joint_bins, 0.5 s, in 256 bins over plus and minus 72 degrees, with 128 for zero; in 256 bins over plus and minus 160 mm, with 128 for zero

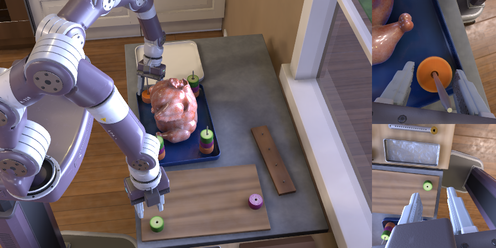R joints 3 1 38 117 0 24 60, 334 -202 1134, 0 0 -100, -89 -45 0, 40. L joints 60 73 32 58 8 38 5, 240 466 842, -11 -35 -93, -95 30 0, 59. Torso joints 906. Base. Camera 465 -837 2195, -4 65 -76, 100 7 0

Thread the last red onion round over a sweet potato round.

128 128 128 128 128 128 128 108 128 110 132 141 128 128 128 159 128 128 128 128
